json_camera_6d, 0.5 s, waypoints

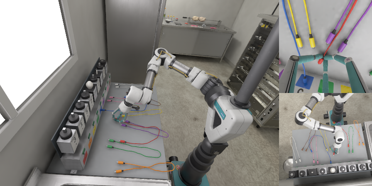R -159 188 984, -44 63 64, -34 55 -77, 4, tips 0 -16 199, 3 -1 198, -5 3 200. Base. Camera 781, 9 -78 -61
{"arm": {"position": [-0.159, 0.188, 0.984], "rotation": [0.831, 0.555, 0.029, -0.338, 0.546, -0.767], "gripper": 0.004, "thumb": [0.000, -0.016, 0.199], "index": [0.003, -0.001, 0.198], "middle": [-0.005, 0.003, 0.200]}, "base": [0.000, 0.000, 0.000]}

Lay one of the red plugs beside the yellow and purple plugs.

{"arm": {"position": [-0.160, 0.191, 0.986], "rotation": [0.831, 0.556, 0.032, -0.334, 0.544, -0.770], "gripper": 0.005, "thumb": [0.000, -0.011, 0.197], "index": [-0.006, -0.004, 0.195], "middle": [0.007, -0.004, 0.195]}, "base": [0.000, 0.000, 0.000]}
